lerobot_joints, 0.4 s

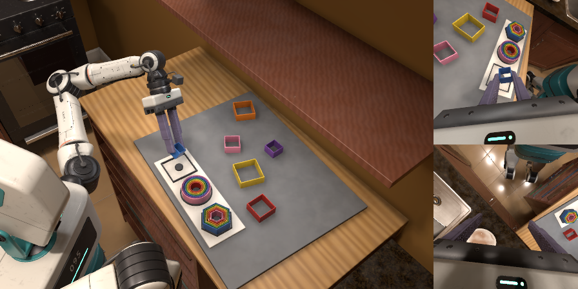R joints 159 9 -139 59 -21 109 -149, 418 -139 1173, 0 0 -100, 0 100 0, 128. L joints 70 126 -49 112 -36 89 -17, 262 421 1002, 34 -51 -79, -35 -85 40, 34. Torso joints 211. Base. Camera 553 -322 1911, -14 64 -75, 98 21 0
{"right_j1.pos": 159.0, "right_j2.pos": 8.6, "right_j3.pos": -138.8, "right_j4.pos": 59.1, "right_j5.pos": -21.1, "right_j6.pos": 108.7, "right_j7.pos": -149.3, "right_grip.pos": 100, "left_j1.pos": 70.0, "left_j2.pos": 125.9, "left_j3.pos": -48.6, "left_j4.pos": 111.6, "left_j5.pos": -35.8, "left_j6.pos": 88.8, "left_j7.pos": -17.3, "left_grip.pos": 26, "t1.pos": 211.0, "forward.pos": 0.0, "left.pos": 0.0, "turn_left.pos": 0.0}

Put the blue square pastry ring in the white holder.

{"right_j1.pos": 159.0, "right_j2.pos": 8.6, "right_j3.pos": -138.8, "right_j4.pos": 59.1, "right_j5.pos": -21.1, "right_j6.pos": 108.7, "right_j7.pos": -149.3, "right_grip.pos": 100, "left_j1.pos": 81.0, "left_j2.pos": 128.9, "left_j3.pos": -57.1, "left_j4.pos": 115.0, "left_j5.pos": -36.0, "left_j6.pos": 84.7, "left_j7.pos": -32.6, "left_grip.pos": 25, "t1.pos": 211.0, "forward.pos": -0.1, "left.pos": 0.0, "turn_left.pos": 0.0}
